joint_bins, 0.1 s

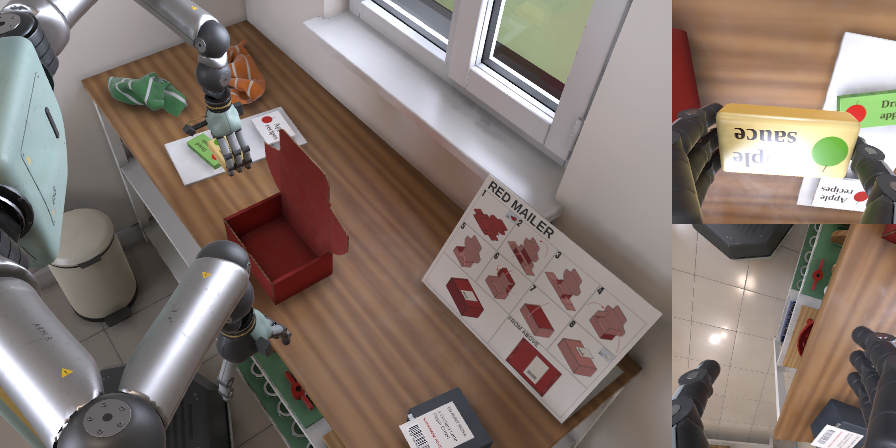R joints 102 60 -113 132 -72 -6 115, 396 -253 200, 6 6 -100, 71 70 9, 118, tips 0 -68 145, 23 67 147, 0 67 147, -23 67 147. L joints 95 70 -118 119 -69 -10 68, 399 366 133, 0 0 -100, -36 93 0, 106, tips 0 65 145, 23 -59 146, 0 -59 146, -23 -59 146. Torso joints 835. Base. Camera 437 -785 1176, 13 64 -76, 98 -20 0

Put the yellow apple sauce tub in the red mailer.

128 128 128 128 128 128 128 237 128 128 128 128 128 128 128 128 128 128 128 128 125 117 131 133 126 127 144 185 128 128 128 128 128 128 128 128 128 128 128 128 128 128 128 128
